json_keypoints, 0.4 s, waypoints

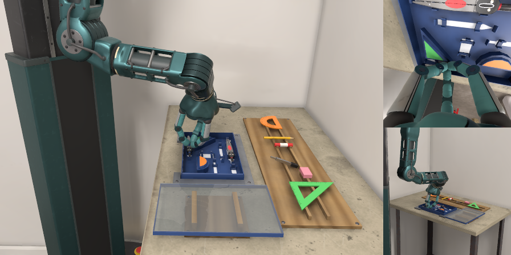R 193 176 24, -23 4 -97, 27 -96 -10, 2, tips 0 -6 151, 7 4 151, -12 7 154. Base. Camera 722 -433 427, -60 69 -41, 75 66 2
{"arm": {"points": [220.2, 171.3, 141.1, 189.6, 186.5, 25.6, 195.6, 165.1, 23.3], "thumb": [0.0, -6.4, 151.4], "index": [7.3, 4.2, 151.2], "middle": [-11.8, 6.8, 153.7]}, "base": [0.0, 0.0, 0.000]}

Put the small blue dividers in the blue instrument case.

{"arm": {"points": [237.1, 153.4, 149.2, 191.1, 183.2, 42.0, 197.3, 165.1, 36.2], "thumb": [0.0, -2.3, 149.3], "index": [1.3, 0.2, 147.5], "middle": [-1.8, 0.8, 147.7]}}
